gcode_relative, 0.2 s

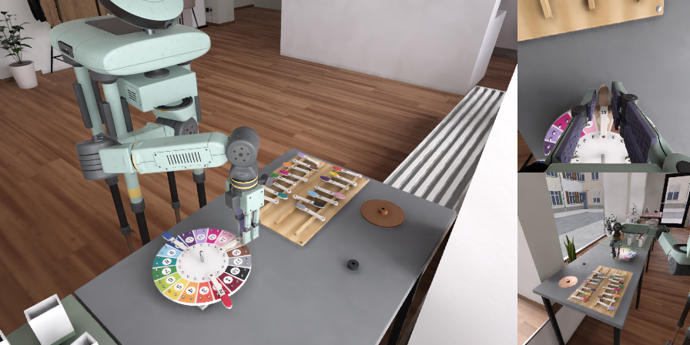R 681 -95 60, 0 0 -100, 100 -5 0, 23. Base. Camera 1204 -535 690, -61 57 -55, 68 73 -1

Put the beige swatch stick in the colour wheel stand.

G91 G1 X-0.1 Y0.0 Z4.9 A0.0 B0.0 C0.0 S22.9
